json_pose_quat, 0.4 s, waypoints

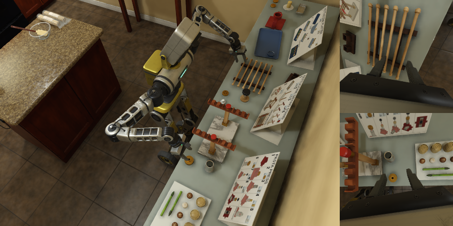R 338 -389 263, 45 8 -89, 17 -98 0, 55. L 319 496 130, 41 0 -91, -91 0 -41, 55. Base. Camera 633 -856 1572, -33 42 -84, 87 49 -10
{"right": {"position": [0.338, -0.389, 0.263], "rotation": [0.022, -0.968, -0.084, -0.234], "gripper": 0.055}, "left": {"position": [0.319, 0.496, 0.130], "rotation": [0.146, -0.693, 0.691, -0.147], "gripper": 0.055}, "base": [0.000, 0.000, 0.000]}

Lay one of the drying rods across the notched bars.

{"left": {"position": [0.322, 0.494, 0.037], "rotation": [0.149, -0.693, 0.691, -0.144], "gripper": 0.023}}
